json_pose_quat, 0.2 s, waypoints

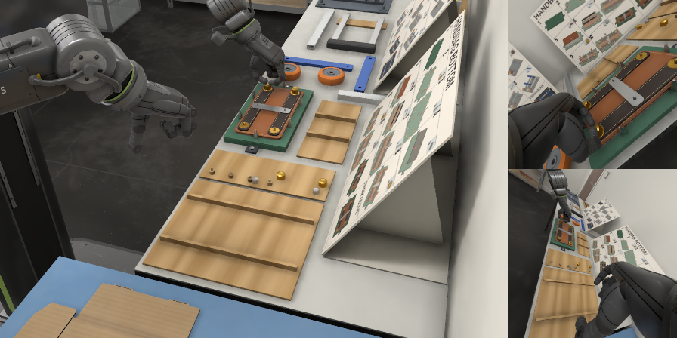R 456 -206 206, 0 1 -100, 57 82 1, 39, tips 13 4 97, 13 74 98, 5 37 63, -8 34 55, -18 33 50. L 449 293 32, 0 0 -100, -100 1 0, 0, tips 14 -32 89, 16 -47 90, 5 -37 63, -8 -34 56, -18 -33 50. Base. Camera 794 -787 663, -27 75 -61, 95 32 -2
{"right": {"position": [0.456, -0.206, 0.206], "rotation": [0.001, -0.301, -0.953, -0.004], "gripper": 0.039, "thumb": [0.013, 0.004, 0.097], "index": [0.013, 0.074, 0.098], "middle": [0.005, 0.037, 0.063], "ring": [-0.008, 0.034, 0.055], "little": [-0.018, 0.033, 0.050]}, "left": {"position": [0.449, 0.293, 0.032], "rotation": [0.000, 0.705, -0.709, 0.002], "gripper": 0.000, "thumb": [0.014, -0.032, 0.089], "index": [0.016, -0.047, 0.090], "middle": [0.005, -0.037, 0.063], "ring": [-0.008, -0.034, 0.056], "little": [-0.018, -0.033, 0.050]}, "base": [0.000, 0.000, 0.000]}

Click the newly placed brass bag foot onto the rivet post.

{"right": {"position": [0.457, -0.205, 0.206], "rotation": [0.002, -0.301, -0.953, -0.004], "thumb": [0.013, 0.004, 0.096], "little": [-0.018, 0.033, 0.049]}, "left": {"position": [0.448, 0.294, 0.023], "rotation": [0.002, 0.705, -0.709, 0.000], "gripper": 0.001, "thumb": [0.015, -0.035, 0.088], "index": [0.016, -0.044, 0.089], "middle": [0.005, -0.037, 0.061], "ring": [-0.008, -0.034, 0.054], "little": [-0.018, -0.033, 0.048]}}
